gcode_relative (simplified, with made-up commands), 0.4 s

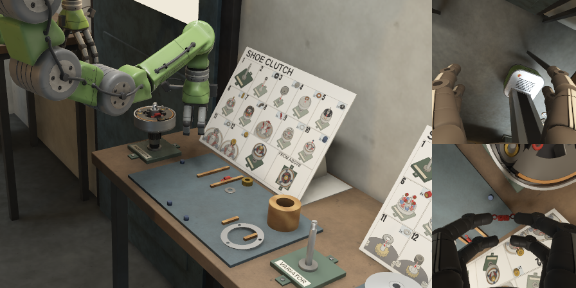R 563 -56 89, 1 0 -100, 61 79 1, 28, tips 19 -22 131, 18 21 131, -18 16 129, -18 -16 129. L 441 438 168, 0 0 -100, 34 -94 0, 126, tips 18 74 147, 18 -74 147, -18 -74 147, -18 74 147. Base. Camera -272 -1279 762, 54 73 -43, 82 -57 5

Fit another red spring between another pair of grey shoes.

T1 G91 G1 X-14.4 Y60.7 Z40.8 A0.2 B-0.1 C32.3 S13.0
